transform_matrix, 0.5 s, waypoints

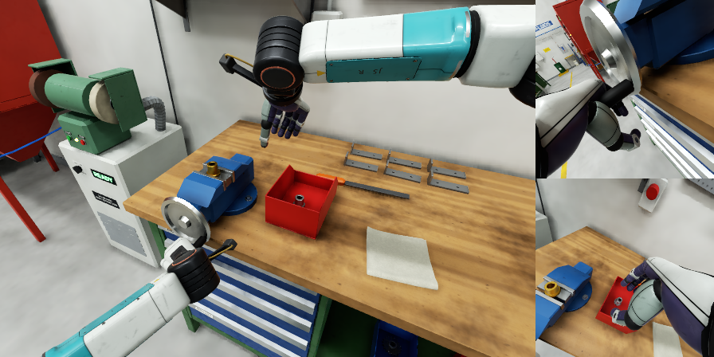R 597 -203 1189, 18 18 -97, 71 -71 0, 45, tips 15 17 122, 21 78 123, 4 78 123, -12 78 120, -27 80 107. L 572 11 879, 31 -17 -94, -85 -49 -19, 28, tips 19 -16 120, 21 -51 105, 5 -66 115, -11 -59 109, -25 -52 96. Camera 114 -29 1446, 77 -26 -59, -32 -95 0
right matrix: 0.685 0.705 0.183 0.597 0.682 -0.709 0.179 -0.203 0.256 0.002 -0.967 1.189; gripper: 0.045; thumb: 0.015 0.017 0.122; index: 0.021 0.078 0.123; middle: 0.004 0.078 0.123; ring: -0.012 0.078 0.120; little: -0.027 0.080 0.107
left matrix: 0.428 -0.851 0.306 0.572 -0.855 -0.491 -0.170 0.011 0.295 -0.188 -0.937 0.879; gripper: 0.028; thumb: 0.019 -0.016 0.120; index: 0.021 -0.051 0.105; middle: 0.005 -0.066 0.115; ring: -0.011 -0.059 0.109; little: -0.025 -0.052 0.096

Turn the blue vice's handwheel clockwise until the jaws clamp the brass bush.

right matrix: 0.686 0.705 0.181 0.599 0.682 -0.709 0.178 -0.203 0.254 0.001 -0.967 1.188; thumb: 0.015 0.018 0.122; middle: 0.004 0.077 0.123; little: -0.028 0.079 0.107
left matrix: 0.430 -0.851 0.301 0.552 -0.852 -0.493 -0.178 0.022 0.300 -0.180 -0.937 0.883; gripper: 0.039; thumb: 0.015 -0.018 0.120; index: 0.021 -0.058 0.113; middle: 0.004 -0.086 0.123; ring: -0.012 -0.079 0.117; little: -0.026 -0.062 0.103
